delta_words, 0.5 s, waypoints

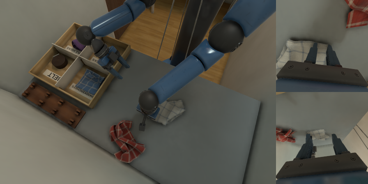R -99 589 349, 58 75 -32, 48 0 88, 60. L 20 701 159, 1 100 1, -88 0 48, 30. Base. Camera 731, -4 93 37, 100 4 0

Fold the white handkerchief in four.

R right 0 L right 1 down 17 tipaway 0 B500500500
